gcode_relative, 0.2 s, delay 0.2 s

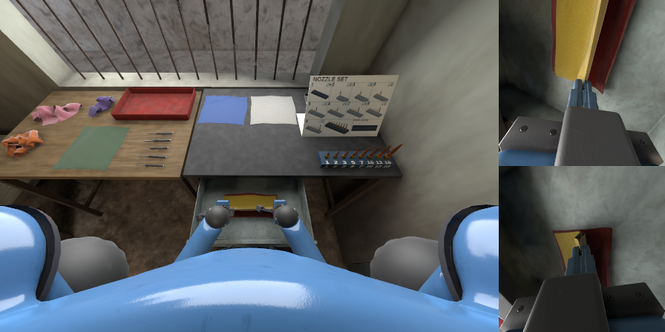R 344 -126 770, 41 0 -91, -91 0 -41, 3. L 343 110 770, 41 1 -91, -91 0 -41, 2. Base. Head 0 58. Camera 99 0 1547, 53 0 -85, 0 -100 0

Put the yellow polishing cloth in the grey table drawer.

T1 G91 G1 X-8.2 Y-0.2 Z-9.9 A0.0 B0.0 C0.0 S5.9
T2 G91 G1 X-8.6 Y0.7 Z-10.4 A0.0 B0.0 C0.0 S0.0
